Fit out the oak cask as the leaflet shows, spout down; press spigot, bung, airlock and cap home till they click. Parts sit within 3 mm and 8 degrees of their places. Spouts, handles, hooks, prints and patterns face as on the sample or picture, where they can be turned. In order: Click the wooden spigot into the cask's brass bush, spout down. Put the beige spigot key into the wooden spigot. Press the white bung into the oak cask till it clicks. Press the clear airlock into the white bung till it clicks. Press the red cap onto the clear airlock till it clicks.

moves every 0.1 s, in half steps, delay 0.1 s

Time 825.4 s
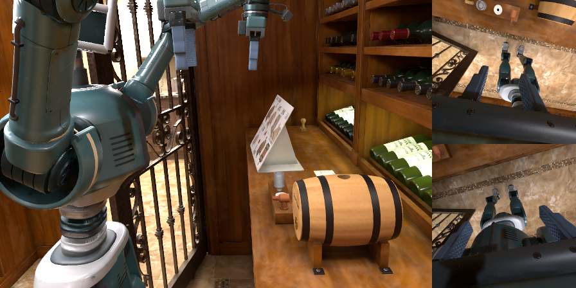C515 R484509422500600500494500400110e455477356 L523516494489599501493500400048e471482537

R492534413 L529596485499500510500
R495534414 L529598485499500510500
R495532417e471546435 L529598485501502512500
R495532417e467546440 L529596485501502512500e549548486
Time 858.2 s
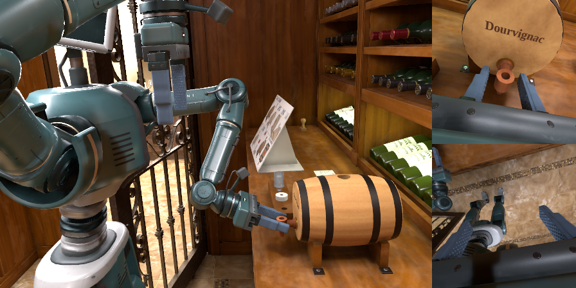C515 R482524384500600500494500400110e443499327 L536605447593537494494500400046e508532499

L474450530503500529500
L480450549503500534500
L494456569502500535500
L506464588502500535500
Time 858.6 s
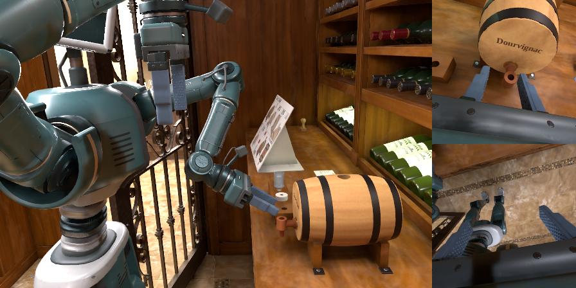C515 R482524384500600500494500400110e443499327 L531595453584554495494500400046e505519511

L510474597502500532500
L511480599501500531500e435492636
L509488600501500526500e431532638
L510496604502500521500e426550627
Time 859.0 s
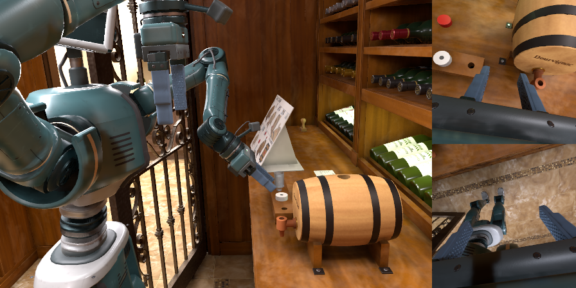C515 R482523384500600500494500400110e443499327 L532589472568573496494500400046e494511540

L507502606502500518500e419550610
L505504608501500516500e414550594
L505504608501500516500e414548577
L506506609501500516500
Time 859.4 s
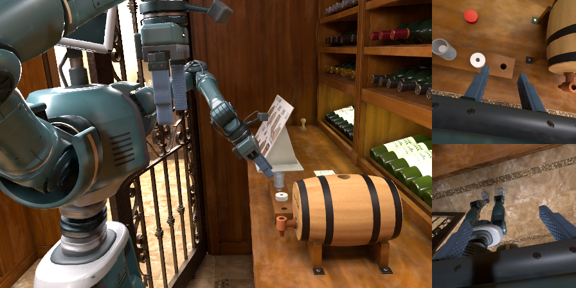C515 R482524384500600500494500400110e443499327 L533588495557582496494499400046e477521564

L508506608503498515500
L508508605503500515500
L510518601502500513500
L514530596502500511500
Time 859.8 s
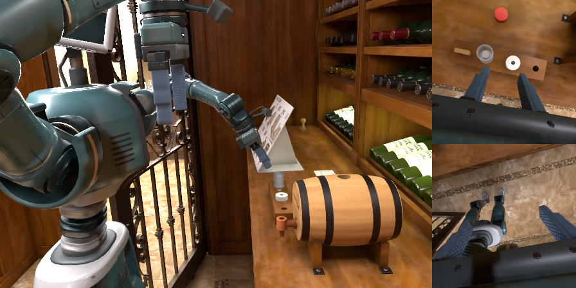C515 R482523384500600500494500400110e443499327 L534590514548587497495499400046e460529575

L515538584
L518540570
L514534549501500502500
L511522531
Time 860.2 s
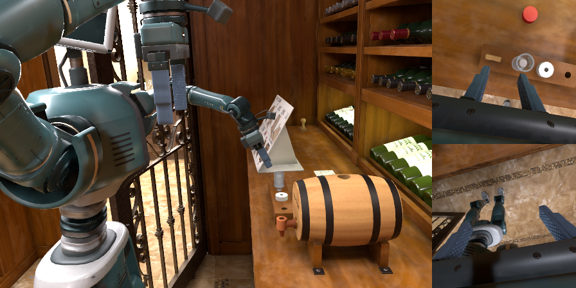C515 R482523384500600500494500400110e443499327 L538597535543590497494500400046e453534578

L506512516
L502504506
hold
hold
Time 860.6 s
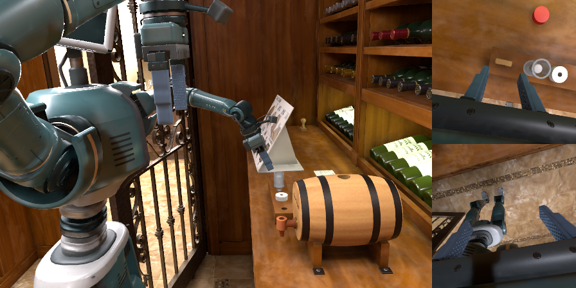C515 R482524384500600500494500400110e443499327 L539600539542591497494500400046e453535578

hold
hold
L502500499
L503500498
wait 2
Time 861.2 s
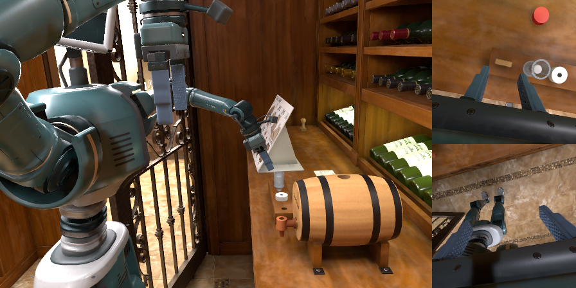C515 R482524384500600500494500400110e443499327 L540600539542591498494500400046e453535578

hold
L502504499
L504510499
L510522501
L513530501
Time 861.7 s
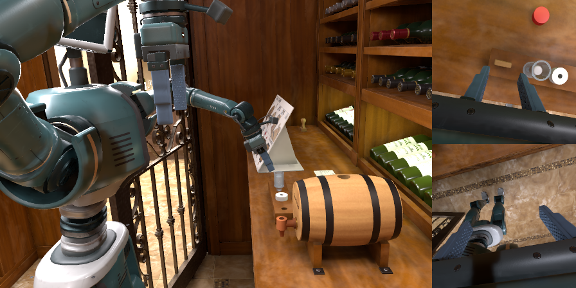C515 R482523384500600500494500400110e443499327 L540601539542591498494500400046e454535578

L517538500e521514495
L517542500e523512492
L517542500
L516532499
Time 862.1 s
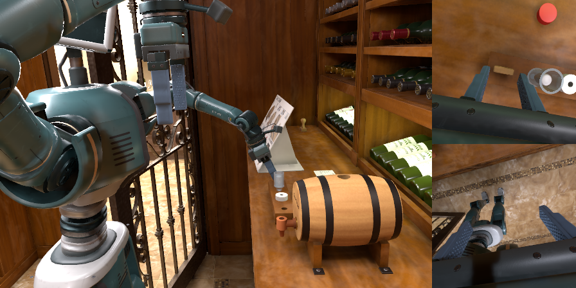C515 R482524384500600500494500400110e443499327 L544610539542591498494500400046e458536577

L511524498
L507516500
hold
hold
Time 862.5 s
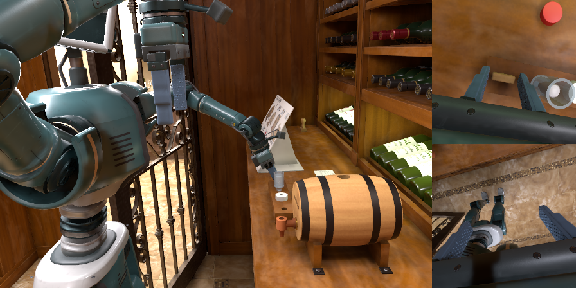C515 R482523384500600500494500400110e443499327 L546615539542591498494500400046e462537575

hold
L500500500500500500460
L500500500500500500460
L500500500500500500460
L500500500500500500464
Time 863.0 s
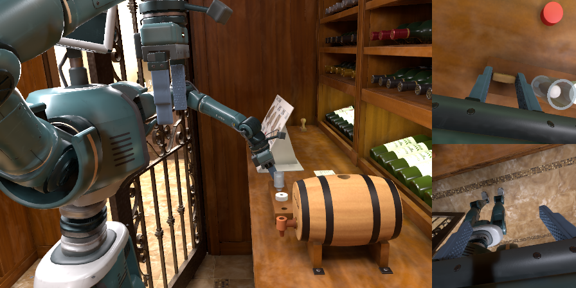C515 R482524384500600500494500400110e443499327 L546615539542591498494500400035e462537575

hold
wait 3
L500494500
L498484501
L496468501
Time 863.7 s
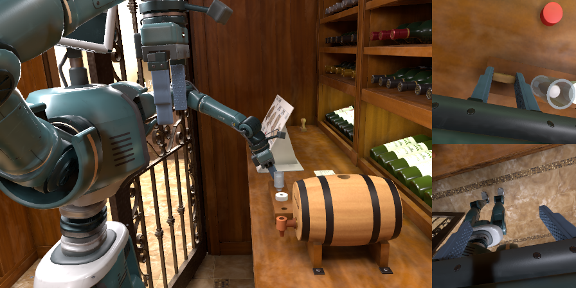C515 R482524384500600500494500400110e443499327 L546614539542591498494500400034e462537575

L493454500
L482440498
L469434494
L464436479
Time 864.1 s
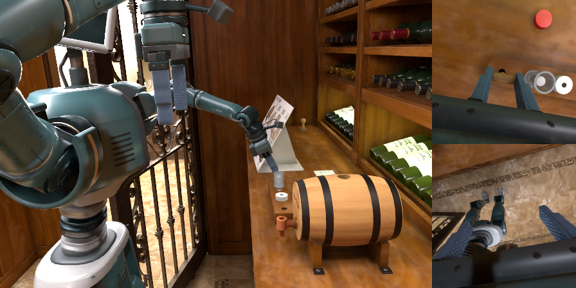C515 R482524384500600500494500400110e443499327 L543603539542591498494500400034e458536577

L466446460
L476462436
L486474415
L492482402e560470474
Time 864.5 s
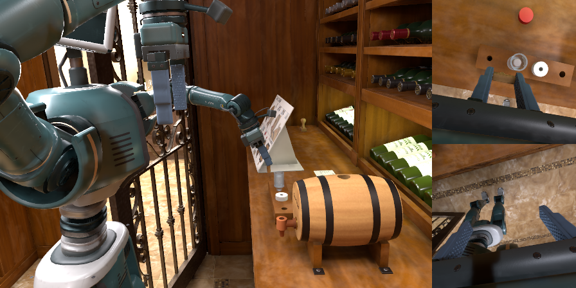C515 R482523384500600500494500400110e443499327 L537593529542591498494500400034e455535578

L495486395e570464465
L497486396
L496488394
L495488395
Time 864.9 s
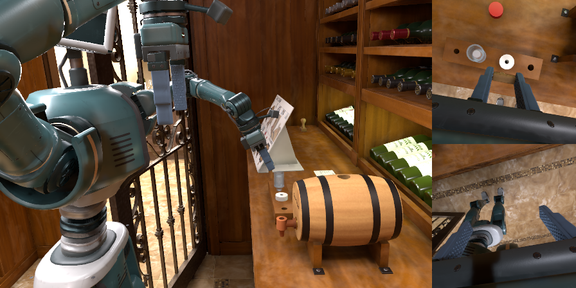C515 R482524384500600500494500400110e443499327 L536590507542591498495500400034e469528571

L495488395
L495486395
L497486396498500501500e567472421
L497488396e563472414
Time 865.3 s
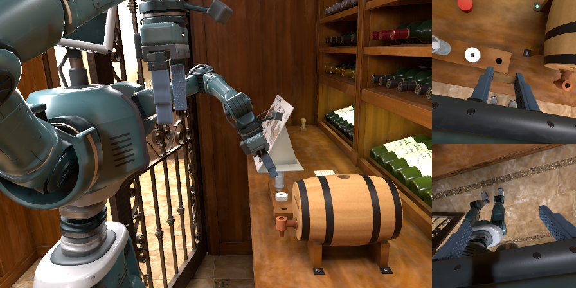C515 R482523384500600500494500400110e443499327 L535587485542591498495500400034e485523557

L497490396
L497498399500500500500
L498506400
L500512406
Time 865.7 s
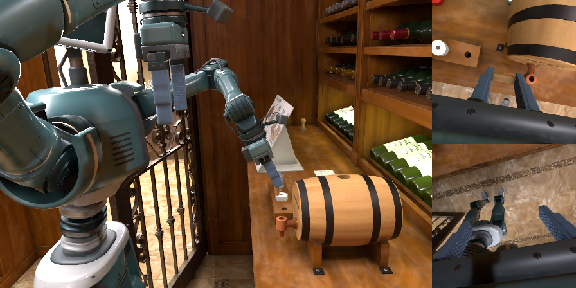C515 R482524384500600500494500400110e443499327 L534586463542591498495500400034e497519539

L500516421
L501512444
L501508466
L502504484
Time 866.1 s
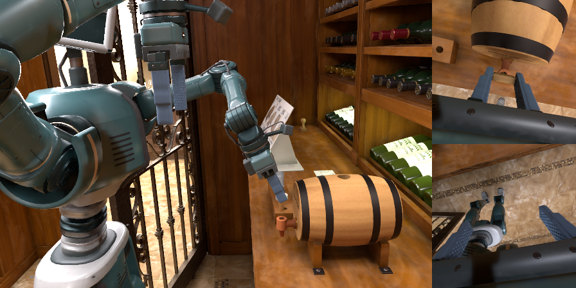C515 R482524384500600500494500400110e443499327 L534589448542591498495500400034e504520522

hold
hold
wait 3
L499498503
hold
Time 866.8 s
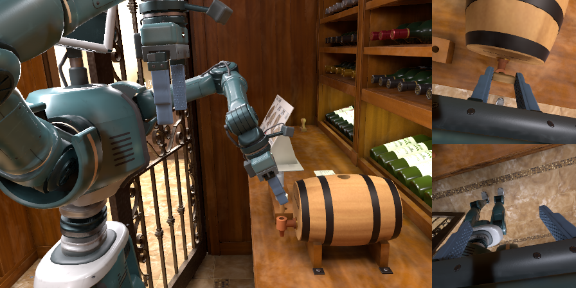C515 R482524384500600500494500400110e443499327 L534589447542591498495500400034e504521520

L501500502
hold
hold
L498504501499500503500
L498510501501500504500
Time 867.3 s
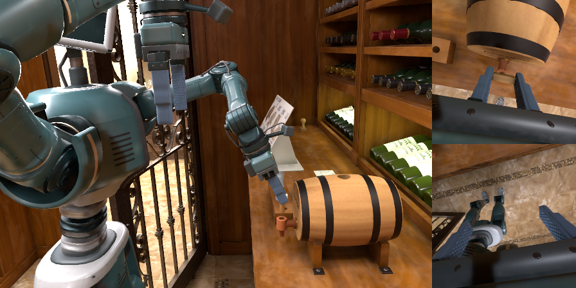C515 R482524384500600500494500400110e443499327 L535589447542591498495500400034e504521521

L498516501501500504500
L497522499501500504500
L497524499
L500526500
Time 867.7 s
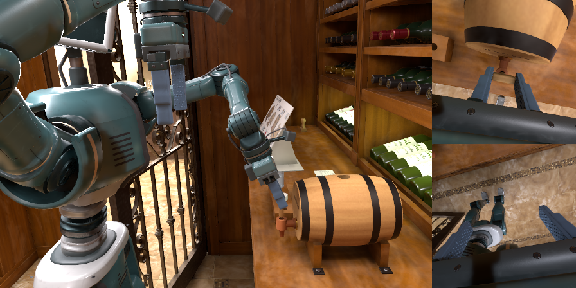C515 R482524384500600500494500400110e443499327 L534593447539592498495500400034e505522521

L500528500
L498534501
L498534501
L498528501e503508493
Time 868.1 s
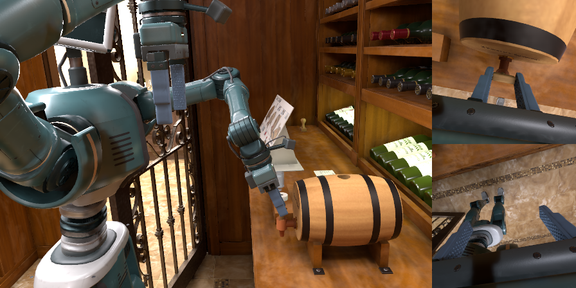C515 R481523384500600500494500400110e443499327 L534598447540592498495500400034e505525520

L498518501
hold
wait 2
L498518501
L498526501
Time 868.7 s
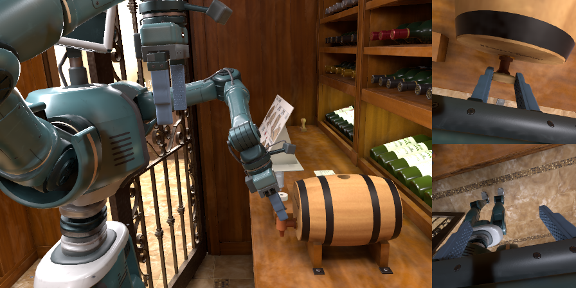C515 R481524384500600500494500400110e443499327 L534600447540592498495500400034e506526519

L498528501
hold
L498528501501500504500
hold
L498526501
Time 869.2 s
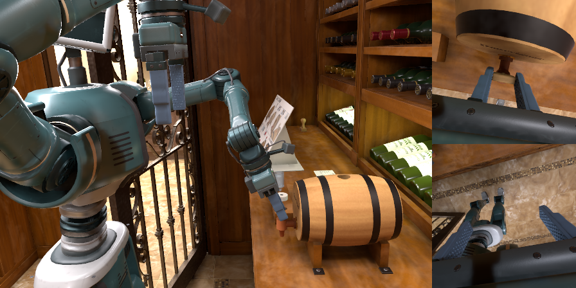C515 R481523384500600500494500400110e443499327 L534600447540591498495500400034e506526519

L498514501
L498504501501500504519
L498500501
hold
hold
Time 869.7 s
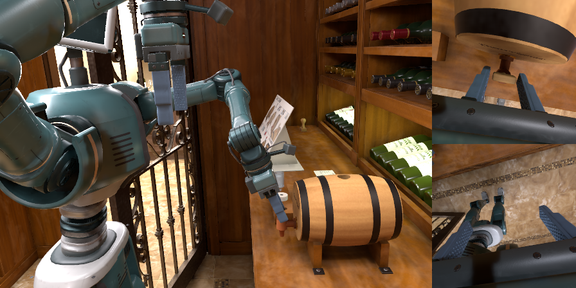C515 R482524384500600500494500400110e443499327 L534600447539592498495500400049e506526519

L500498500
L497490499
L492478503
L485464510
